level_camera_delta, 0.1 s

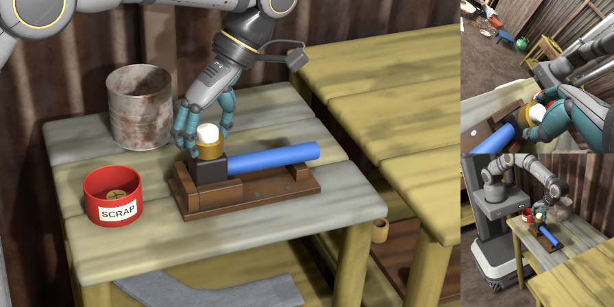R -26 567 810, 0 100 0, -82 0 -57, 42, tips 9 13 104, 21 67 105, 6 67 106. Base. Camera 666, 1 59 81, 100 -1 0

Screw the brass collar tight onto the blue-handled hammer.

R500500500500500500505t502495500i500503500m500503500 B500500500
